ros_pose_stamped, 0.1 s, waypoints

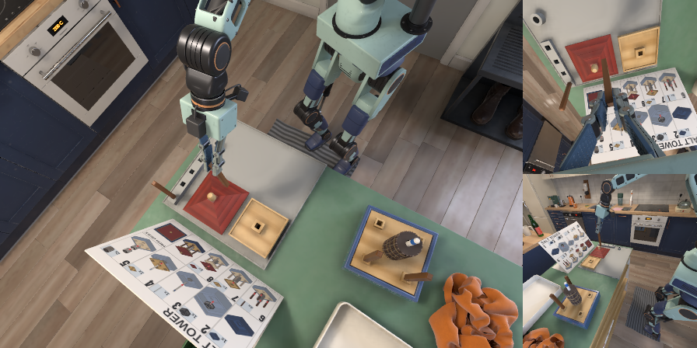R 665 145 268, 36 13 -92, -35 94 0, 12. Base. Camera 679 473 879, -13 -35 -93, -78 62 -13
pose: {position: {x: 0.6648, y: 0.1455, z: 0.2685}, orientation: {x: -0.173, y: 0.965, z: 0.035, w: 0.194}}
gripper: {position: 0.0119}
base: {forward: 0.0000, left: 0.0000, turn_left: 0.000}

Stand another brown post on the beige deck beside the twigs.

pose: {position: {x: 0.5913, y: 0.2419, z: 0.2781}, orientation: {x: -0.165, y: 0.967, z: 0.030, w: 0.191}}
gripper: {position: 0.0001}
base: {forward: 0.0000, left: 0.0002, turn_left: 0.000}
